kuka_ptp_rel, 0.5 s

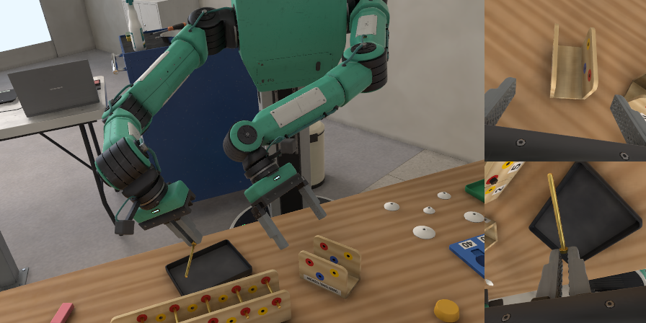R joints 65 38 -48 59 -94 96 -149, 730 -338 874, -4 44 -90, -28 -86 -42, 8. L joints 82 -18 -98 45 -135 92 -75, 739 -123 868, 55 43 -72, 63 -78 0, 110. Torso joints 577. Camera 1406 -256 1392, -88 4 -47, 10 99 -10

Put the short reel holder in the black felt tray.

R: PTP_REL {A1 -0.02, A2 0.03, A3 0.01, A4 0.05, A5 0.01, A6 0.00, A7 0.02}
R: GRIP(0.0)
L: PTP_REL {A1 -2.55, A2 -0.90, A3 -1.59, A4 -7.06, A5 -0.72, A6 -5.30, A7 -2.15}
